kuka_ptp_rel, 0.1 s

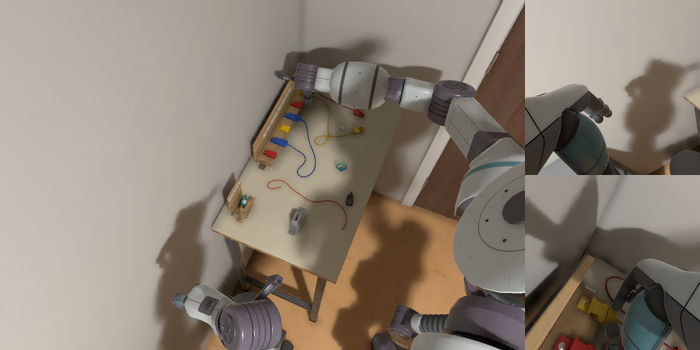R joints 53 56 -35 80 27 -94 101, 685 -667 813, -1 2 -100, -3 -100 -2, 10, tips 24 36 133, 27 76 136, 9 56 79. L joints 64 56 -26 140 54 -105 54, 550 241 1130, 0 0 -100, -100 0 0, 119, tips 21 14 152, 30 -130 154, 6 -130 154. Torso joints 493. Base. Camera 314 372 2130, 26 -43 -87, -90 -44 -5

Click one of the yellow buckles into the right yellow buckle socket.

R: PTP_REL {A1 0.23, A2 -0.21, A3 -0.07, A4 -0.34, A5 -0.12, A6 0.04, A7 -0.15}
R: GRIP(0.0)
R: SET_thumb({thumb_x 1.0, thumb_y 6.5, thumb_z -3.5})
R: SET_index({index_x 1.2, index_y -6.0, index_z -4.2})
L: PTP_REL {A1 0.02, A2 -0.03, A3 -0.04, A4 -0.05, A5 -0.03, A6 0.00, A7 -0.02}
